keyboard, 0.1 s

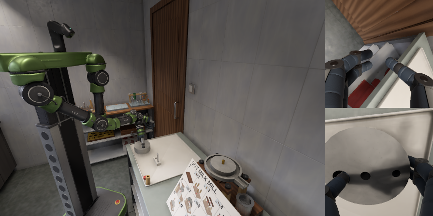R -185 754 1100, 0 100 1, -38 -1 92, 84, tips 0 -51 145, 12 51 147, -12 51 146. L -110 734 1388, 56 80 20, 81 -48 -35, 22, tips 0 20 145, 12 -19 146, -12 -18 147. Base. Camera 805, 0 36 93, 100 1 0

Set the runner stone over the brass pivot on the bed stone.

R> d15 r19 s7 i1 x15
